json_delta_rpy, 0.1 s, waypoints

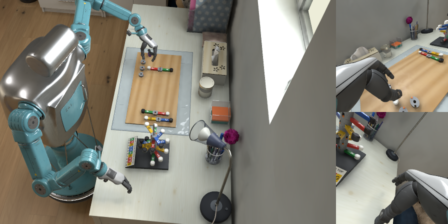R 492 -263 118, 0 0 -100, 100 0 0, 96, tips 15 -12 123, 21 106 124, 4 106 125. L 337 487 123, 3 -42 -91, -100 -7 -1, 23, tips 15 -21 124, 15 -73 126, 6 -44 74. Base. Camera 877 -816 1630, -17 54 -82, 94 34 3

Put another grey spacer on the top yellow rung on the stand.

{"right": {"position": {"x": 0.4, "y": 0.5, "z": 0.8}, "rotation": {"roll": 0.0, "pitch": 0.1, "yaw": -0.1}}, "left": {"position": {"x": -31.7, "y": 39.2, "z": -18.4}, "rotation": {"roll": -0.1, "pitch": 0.4, "yaw": 1.8}, "thumb": {"thumb_x": 0.1, "thumb_y": 0.2, "thumb_z": 0.0}}, "base": {"forward": -0.3, "left": 0.2, "turn_left": 0.0}}
